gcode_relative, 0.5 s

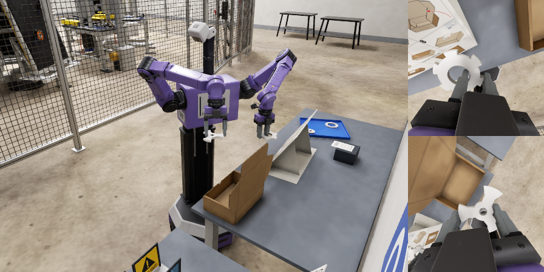R 499 -171 1120, 19 -7 -98, -35 -94 0, 69. L 413 148 1001, 0 0 -100, -6 -100 0, 31. Base. Camera 1537 -692 1733, -80 36 -47, 41 91 0

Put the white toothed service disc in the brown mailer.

T1 G91 G1 X-0.1 Y1.0 Z-0.6 A0.0 B0.0 C0.0 S59.4
T2 G91 G1 X-0.4 Y1.3 Z-0.2 A0.0 B0.0 C0.0 S21.9
M100 (base) 51.2 -2.6 -5.7
